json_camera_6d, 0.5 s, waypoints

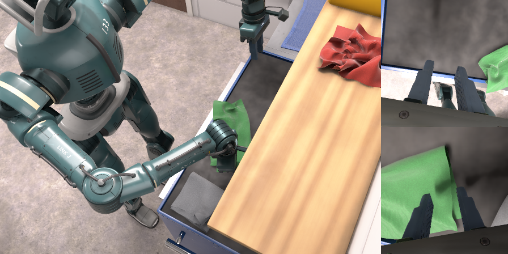R 124 103 1081, 24 39 89, -8 92 -38, 33. L 210 -236 1155, 20 66 73, -50 70 -50, 30. Base. Camera 1417, -12 -50 -86
{"right": {"position": [0.124, 0.103, 1.081], "rotation": [0.966, -0.020, -0.258, -0.084, 0.919, -0.385], "gripper": 0.033}, "left": {"position": [0.210, -0.236, 1.155], "rotation": [0.842, 0.266, -0.470, -0.503, 0.704, -0.502], "gripper": 0.030}, "base": [0.000, 0.000, 0.000]}

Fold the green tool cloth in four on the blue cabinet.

{"right": {"position": [0.129, 0.116, 1.098], "rotation": [0.983, -0.007, -0.186, -0.073, 0.904, -0.422], "gripper": 0.033}, "left": {"position": [0.210, -0.236, 1.155], "rotation": [0.842, 0.266, -0.470, -0.503, 0.704, -0.502], "gripper": 0.030}, "base": [0.000, 0.000, 0.000]}
